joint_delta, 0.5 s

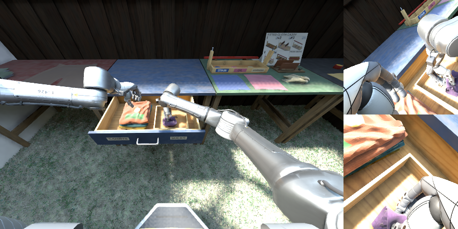R joints 62 15 -60 72 54 -81 48, 685 32 705, -42 -5 -91, 88 24 -42, 9, tips 17 38 134, 25 63 135, 6 64 135, -11 60 132. L joints 87 76 -96 129 44 -45 74, 622 202 908, 10 -4 -99, -93 36 -10, 35, tips 14 -25 135, 25 -76 136, 6 -76 135, -12 -77 132. Torso joints 601. Base. Head 0 45. Camera 137 2 1302, 70 0 -71, 0 -100 0

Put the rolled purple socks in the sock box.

R495501497504482517504516t498490501i500509500m500508500r500512500 L500500500500500500500501t500500500 B500500500 E499500
